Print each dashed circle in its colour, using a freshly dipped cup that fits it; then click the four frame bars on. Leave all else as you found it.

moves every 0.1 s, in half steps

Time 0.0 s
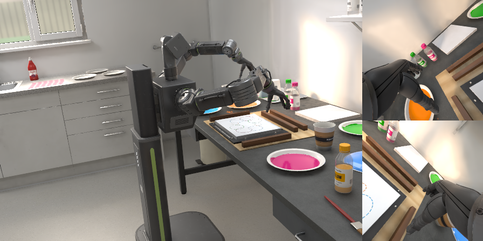C517 R602620669500600500595500532081t513490603i518589604m503590605r489590602l476588586e551577590 L588599775500600500405500468081t513510603i518411604m503410605r489410602l476412586e499559805

R498498500 L498498500
R498492500 L498494500
R498478500e502480502 L498480500e502482498
R498462502e502464502 L498462500e502464500
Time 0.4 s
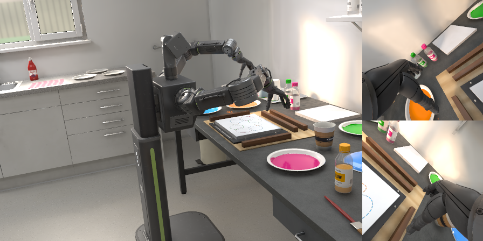C517 R602618669500600500595500532081t513490603i518589604m503590605r489590602l476588586e551577590 L588597775500600500405500468081t513510603i518411604m503410605r489410602l476412586e499558805

R498448502e502448502 L496446501e502450500
R496444499e502446502 L496444501e502448500
R498448500e502448500 L498450502e502450500
R498464500e502460500 L498464500e502460500
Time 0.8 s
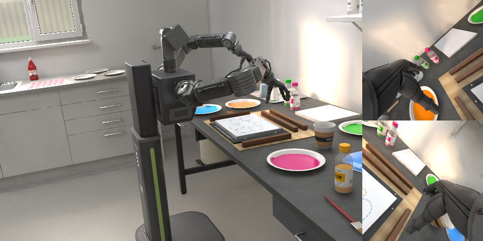C517 R602608669500600500595500532081t513490603i518589604m503590605r489590602l476588586e551568590 L588587775500600500405500468081t513510603i518411604m503410605r489410602l476412586e499549805

hold
L498494500
hold
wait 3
Li501500500r500506501l500501500
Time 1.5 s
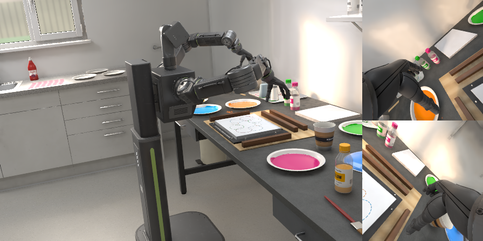C517 R602607669500600500595500532081t513490603i518589604m503590605r489590602l476588586e551565590 L588586775500600500405500468081t513510603i518411604m503410605r489410602l476412586e499546805

Lm501500500r500528499l501515506
Li502500500r501552479l504541500
Lm502500500r502547457l506552479
Lr500526460l504536462
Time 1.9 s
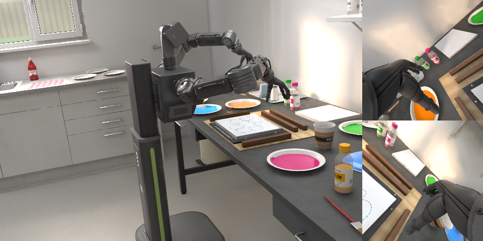C517 R602607669500600500595500532081t513490603i518589604m503590605r489590602l476588586e551565590 L588586775500600500405500468081t513510603i520411604m505410605r491462582l481454585e499546805

Lr500504476l501514466
Lr501500491l500500483
Ll500500494
R498492500 L499502506t500496501i500504501m500504500r501500498l501500498
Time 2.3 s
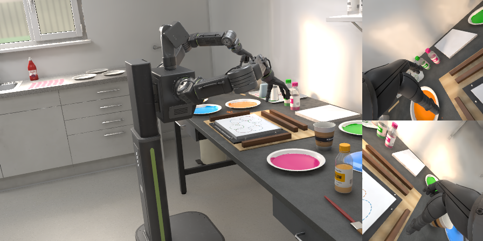C517 R602607669500600500595500532081t513490603i518589604m503590605r489590602l476588586e551565590 L588586775500600500405500468081t513511603i520411604m505410605r491467557l482467551e499546805

R498480500 L500506516500498500500t500488503i500509502m500506501r500500498l501500498
R498462500 L505516534500496500500t500499500i500503501m500501500r500500499l501500499
R498442502 L509528558500494498500t500501500m500501500
R498438500 L513540579500492498500t500503499
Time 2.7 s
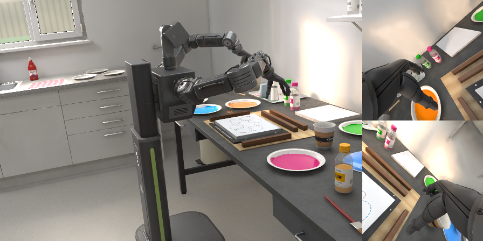C517 R602602669500600500595500532081t513490603i518589604m503590605r489590602l476588586e551563591 L589589780500600500406500466079t513506604i520416606m505414606r492467555l482467550e499548807

R499450496 L515548596500490500500
R502468482 L517552604500488500500e498534518
R505484458 L519554607500488500500e503532515
R510494430 L521554607500488498500
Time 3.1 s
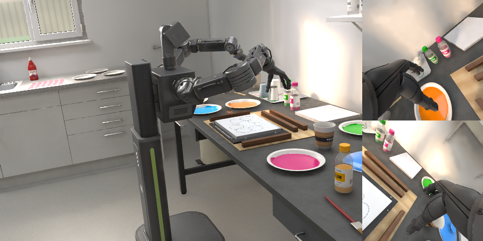C517 R603595666500600500595500532081t513490603i518589604m503590605r489590602l476588586e550563589 L592598798499600499408499460079t513507604i520415606m505415605r492467555l482467550e498554811

R514498403 L521554605502488498500
R518500385 L519554607502488498500
R520500375 L519554607502488500500
R521500373 L519554607500488500500
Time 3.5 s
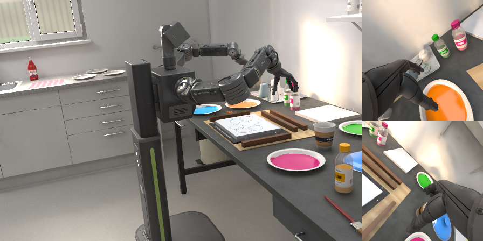C517 R606595647500600501595500532081t513490603i518589604m503590605r489590602l476588586e541573581 L596607817500600500411500454079t513507604i520415606m505415605r492467555l482467550e500561812

R521500373 L521554607500488498500e534538495
R520500377 L518558602500488498500e537536492
R518498385 L517562588502488498500
R514498401 L512560564
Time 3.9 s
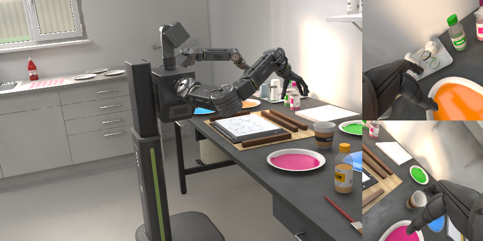C517 R610595625500600501595500532081t513490603i518589604m503590605r489590602l476588586e533581576 L600618835499600499415499448079t513507604i520415606m505415605r492467555l482467550e505568812

R511498427 L506550538
R506498454 L502536517500498498500
R501498478
hold
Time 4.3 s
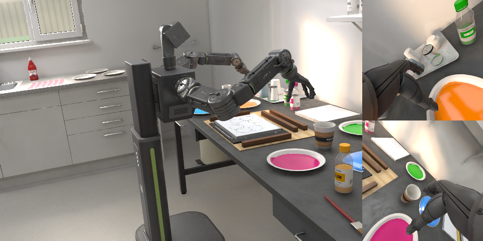C517 R612595615500600500595500532081t513490603i518589604m503590605r489590602l476588586e531584575 L601625840500600500416500446079t513507604i520415606m505415605r492467555l482467550e508572811

L498500500
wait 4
R496498501 L496498499
hold
hold
hold
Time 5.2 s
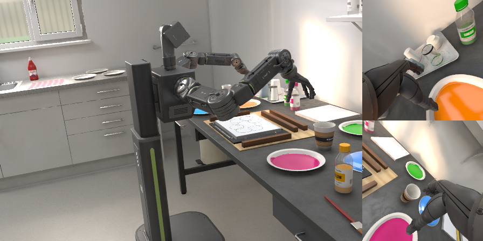C517 R612595615500600500595500532081t513490603i518589604m503590605r489590602l476588586e531584575 L601625840500600500416500446079t513507604i520415606m505415605r492467555l482467550e508572811

hold
B501506495
B503518485
B506533473
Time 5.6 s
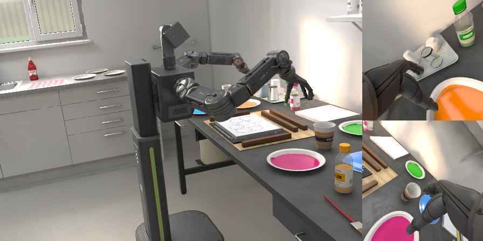C517 R609595615500600501596500529081t513490603i518589604m503590605r489590602l476588586e528584577 L605625840500600500414500448079t513507604i520415606m505415605r492467555l482467550e510572814

B508544463
B510553456
B511558452
L498498498 B511560450
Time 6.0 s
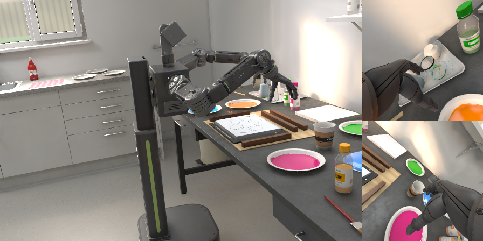C517 R594595622500600500599500516081t513490603i518589604m503590605r489590602l476588586e511584593 L621626845500600500408500461079t513507604i520415606m505415605r492467555l482467550e522572830

B511557451
B510552456
B508543464
R498500496 B506532473
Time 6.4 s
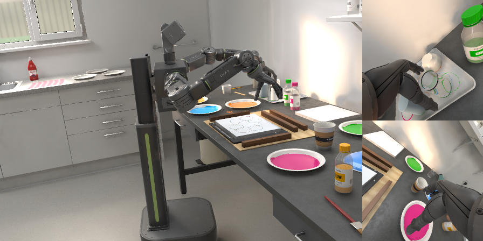C517 R582595629500600500600500504081t513490603i518589604m503590605r489590602l476588586e494584611 L636626847500600499404500472079t513507604i520415606m505415605r492467555l482467550e538572844

B503518484
hold
hold
hold
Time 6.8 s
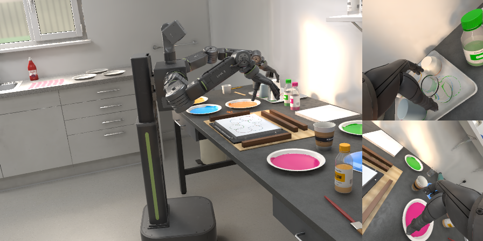C517 R580595628500600500600500502081t513490603i518589604m503590605r489590602l476588586e491584615 L638625845500600500403500474079t513507604i520415606m505415605r492467555l482467550e541572847

hold
hold
L498500504
hold
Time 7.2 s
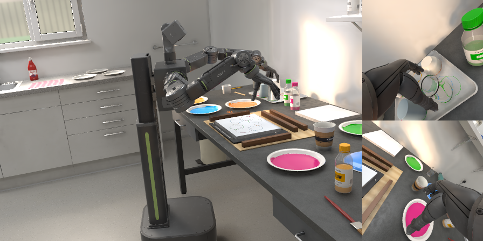C517 R581595629500600500600500502081t513490603i518589604m503590605r489590602l476588586e491584615 L639626846500600500403500474079t513507604i520415606m505415605r492467555l482467550e541572847

hold
hold
hold
L504516506t500497501m500501500
L509532507t500494501i500504500m500504500
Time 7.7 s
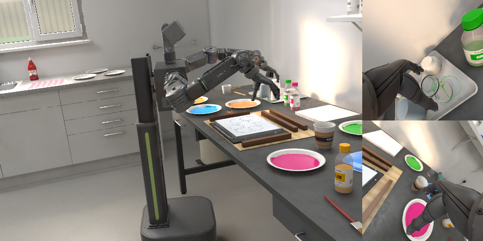C517 R580595629500600500600500502081t513490603i518589604m503590605r489590602l476588586e491584615 L639626846500600500403500474079t513506604i520415606m505415605r492467555l482467550e541573847

L509548507t500494500m500505500
L504552504i500503500m500505500
L500544502t500497500i500503500m500505500
L498530500t500496500i500503500m500505500
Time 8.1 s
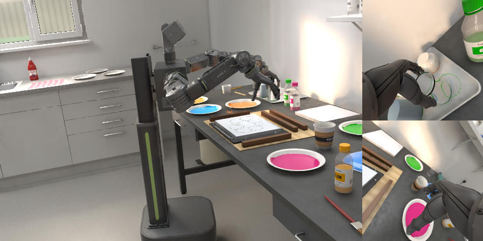C517 R581595629500600500600500502081t513490603i518589604m503590605r489590602l476588586e491584615 L640635847500600500403500474067t513500605i520420606m505421605r492467555l482467550e543577845

L498514500t500495500i500503500m500505500
Li500503500m500505500
Lt500496500i500503500m500499500
Lt500496500i500503500m500498500
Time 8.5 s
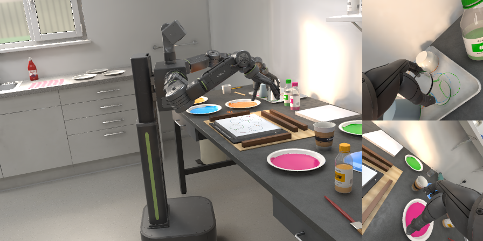C517 R580595629500600500600500502081t513490603i518589604m503590605r489590602l476588586e491584615 L640637847500600500403500474058t513495605i520424606m505425605r492467555l482467550e544578845

Lt500501500i500503500
Lt500501500i500498500m500501500
Lt500486499i500505500m500508499r500499499l500500499
L496496500t502470496i499513500m500515498r500500498l500500498
L496484500t503460490i499520498m500519496r500500497
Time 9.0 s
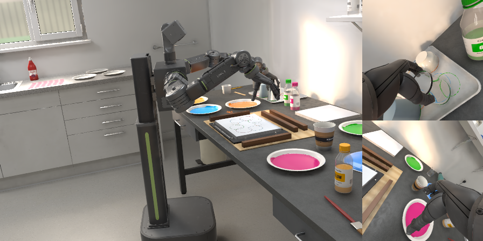C517 R580595629500600500600500502081t513490603i518589604m503590605r489590602l476588586e491584615 L640637847500600500403500474054t513492605i520426606m505425605r492466554l482467549e544578845

L496468500500502500500t503463490m500520496l501500498
L494444499500506500500t503462488i498521497m499522495r500500498l501500498
L486426495500508500500r500500498
L465432485500514500500r500500498l500500498e466458527
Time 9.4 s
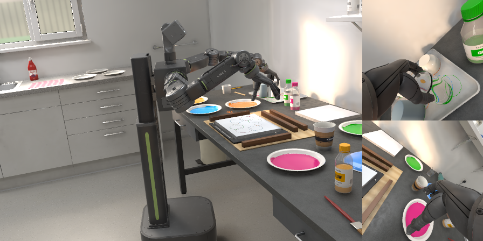C517 R581595629500600500600500502081t513490603i518589604m503590605r489590602l476588586e491584615 L640629847500600500403500477052t513491605i520426605m504426605r492467551l483467547e542575847

L438452475500518500500e446464547
L409476464500524500500i499520498r500500498l500500498e423476565
L390490457500528500500e414490570
L379496452498530500500e409498566
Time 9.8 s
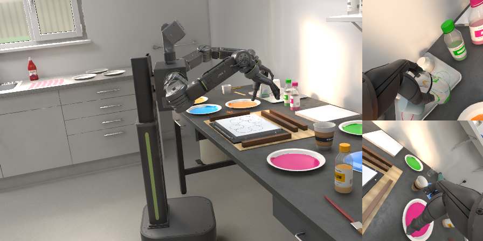C517 R580595629500600500600500502081t513490603i518589604m503590605r489590602l476588586e491584615 L626623841501600501401501489052t513491605i520427605m504426605r492467549l482467544e530570857

L375498448498532502500
L375500446498532502500t502462489r500499499l500499499
L375500448498532502500
L381500452498530502500
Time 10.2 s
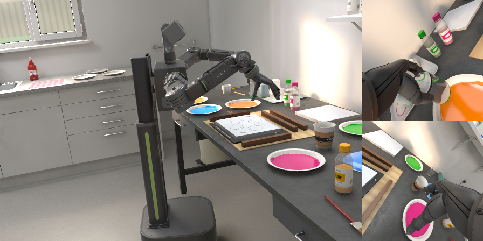C517 R580595629500600500600500502081t513490603i518589604m503590605r489590602l476588586e491584615 L605623832501600500400501508052t513491605i520427605m504426605r492466548l482467544e514572867

L392498455498528502500
L415498465498522502500r499499499l500499500
L440500475500516502500
L465500485
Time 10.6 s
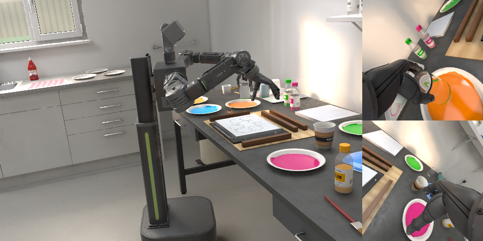C517 R580595629500600500600500502081t513490603i518589604m503590605r489590602l476588586e491584615 L589623826500600500402500522052t513491605i520427605m504426605r491465548l482466543e503577871

hold
L494498499498502500500
hold
hold
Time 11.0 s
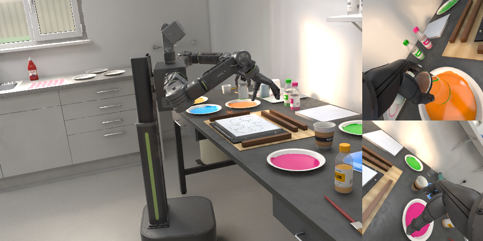C517 R581595629500600500600500502081t513490603i518589604m503590605r489590602l476588586e491584615 L587623825500600500403500524052t513491605i520427605m504426605r491465547l482465543e501578872

hold
B495495505
B485488513
B475479522
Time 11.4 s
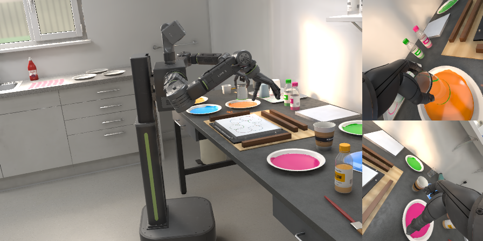C517 R581595629499600500600501504081t513490603i518589604m503590605r489590602l476588586e491584613 L584624825500600499403500522052t513491605i520427605m504426605r491465547l482465543e496578870

B466471529
Lt501462489i498520498m501521496r500499499l500499499 B460465535
B456461539
B454459541
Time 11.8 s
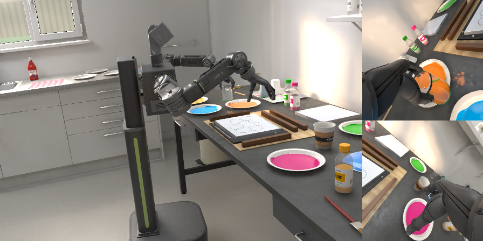C517 R574595625500600500599500514081t513490603i518589604m503590605r489590602l476588586e488584601 L558623821500600499401500512052t512491605i520427605m505426605r491464547l482465543e467578857

B455460541
B458463538
B463468533
B470474527
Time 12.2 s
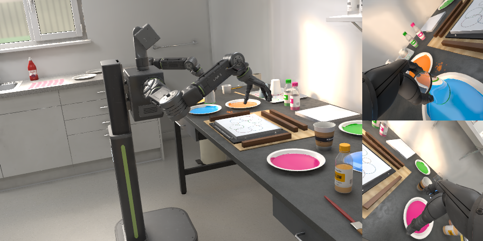C517 R570595621500600500597500525081t513490603i518589604m503590605r489590602l476588586e487584587 L531622813500600500400500501052t511491604i520427605m506425605r491464547l481464542e437578839

B480482519
Lt504462489 B490491510
hold
hold
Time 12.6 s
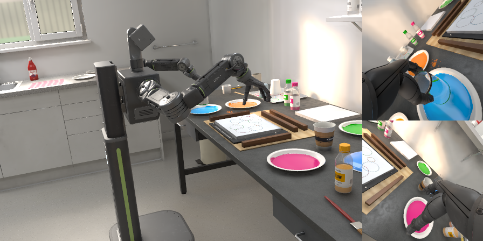C517 R569595620500600500596500529081t513490603i518589604m503590605r489590602l476588586e487584583 L523623811500600500400500497052t511491604i520427605m506426605r491464547l481464542e427578833

hold
hold
hold
Lt505462489m500521495
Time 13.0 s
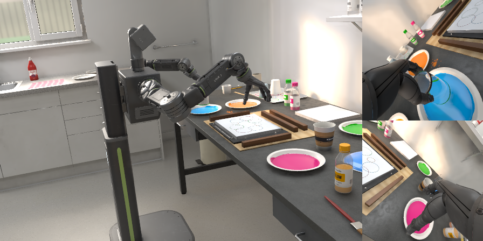C517 R569595620500600500596500529081t513490603i518589604m503590605r489590602l476588586e487584583 L523623811500600500400500497052t512491604i520427605m506426605r491464547l481464542e427578833

hold
hold
hold
hold
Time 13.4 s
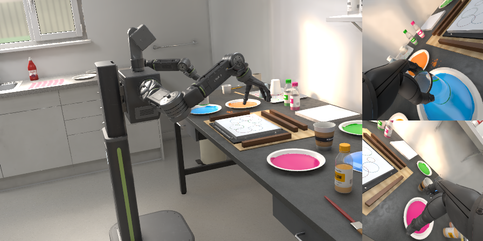C517 R569595620500600500596500529081t513490603i518589604m503590605r489590602l476588586e487584583 L523623811500600500400500497052t513491605i520426605m506426605r491464547l481464542e427578833

L500506502
L503520505
L503540505502500500500
L502554502
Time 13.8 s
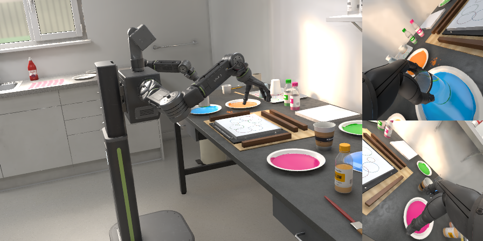C517 R569595620500600500596500529081t513490603i518589604m503590605r489590602l476588586e487584583 L524627812500600500400500497052t513491605i520426605m506426605r491464547l481464542e428578833

L500552500
L498542500
L498532500
L498524500
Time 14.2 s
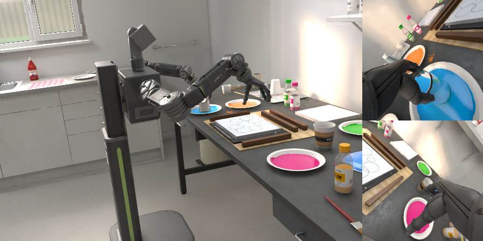C517 R569595620500600500596500529081t513490603i518589604m503590605r489590602l476588586e487584583 L524635812500600500400500497052t513491605i520426605m506426605r491464547l481464542e429580833

L498516500
L498504500
L498486500
L496470499
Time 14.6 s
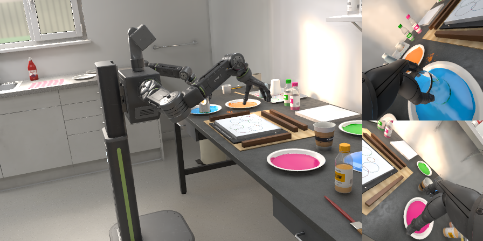C517 R569595620500600500596500529081t513490603i518589604m503590605r489590602l476588586e487584583 L524636812500600500400500497053t514491605i520426605m506426605r491464547l481464542e429580833

L499444496
L502428490
L512432470
L525450446e543466496
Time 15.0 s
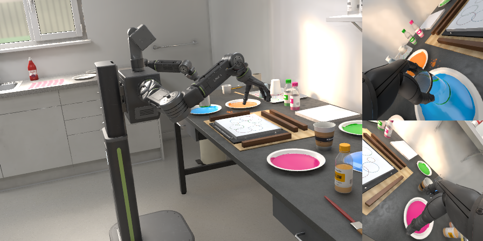C517 R569595620500600500596500529081t513490603i518589604m503590605r489590602l476588586e487584583 L525625809500600500400500497053t514491605i520426605m506426605r491464547l481464542e430578833

L538472418e569458493
L546486399e588456486
L550494387e602458479
L551494383e607462471
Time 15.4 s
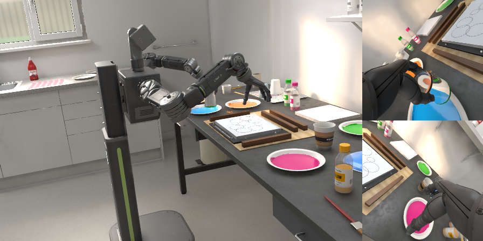C517 R569595620500600500596500529081t513490603i518589604m503590605r489590602l476588586e487584583 L534622791500600501400500497052t514491605i520426605m506426605r491464547l481464542e444571831

L551496381e611464462
L551496381e613468452
L553496382e610474445
L553496384e608476437
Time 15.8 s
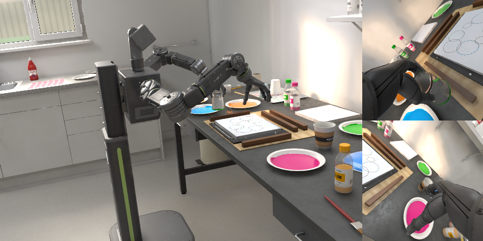C517 R569595620500600500596500529081t513490603i518589604m503590605r489590602l476588586e487584583 L543622770500600501400500497052t514491605i520426605m506426605r491464547l481464542e464565823

L551496383e603480428
L551496383e598484421
L551494383e591486415
L552494386e586492410
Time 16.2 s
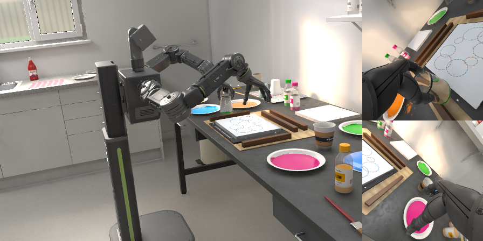C517 R569595620500600500596500529081t513490603i518589604m503590605r489590602l476588586e487584583 L553622749499600501400500497052t514491605i520426605m506426605r491464547l481464542e482561810

L549496389e576496411
L546496399e565502413
L536496419498500498500e551504426
L525498444
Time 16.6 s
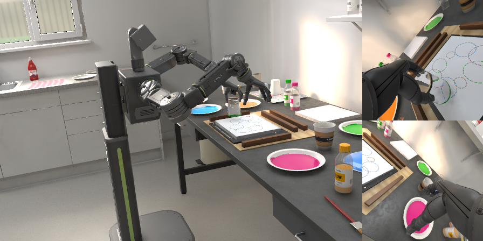C517 R569595620500600500596500529081t513490603i518589604m503590605r489590602l476588586e487584583 L561622732500600501400500497052t514491605i520426605m506426605r491464547l481464542e494561794

L511502472
L504506491
L500506500
hold
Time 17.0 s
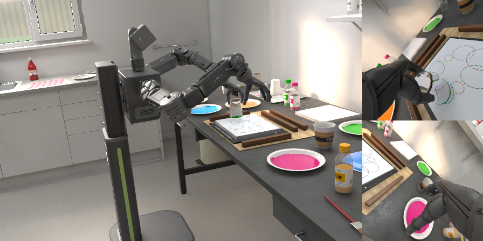C517 R569595620500600500596500529081t513490603i518589604m503590605r489590602l476588586e487584583 L562623730500600500400500497052t514491605i520426605m506426605r491464547l481464542e496562791

hold
hold
hold
hold
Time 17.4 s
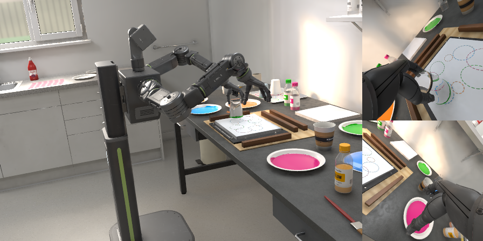C517 R569595620500600500596500529081t513490603i518589604m503590605r489590602l476588586e487584583 L562623730500600500400500497052t514491605i520426605m506426605r491464547l481464542e496562791

L497496504
hold
hold
hold
